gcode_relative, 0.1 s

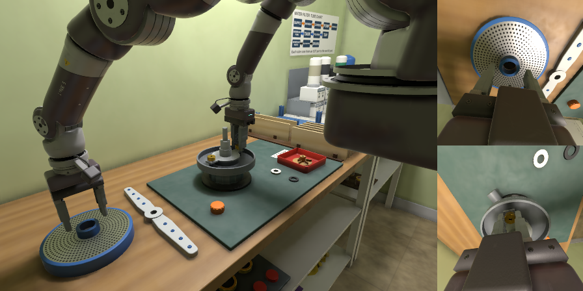R 509 -59 982, 0 1 -100, -100 5 0, 23. L 530 426 934, -1 0 -100, -1 -100 0, 64. Base. Camera -6 497 1266, 70 -62 -36, -68 -74 -3

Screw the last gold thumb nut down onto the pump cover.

T1 G91 G1 X0.0 Y0.0 Z0.0 A0.1 B0.2 C-12.2 S13.2
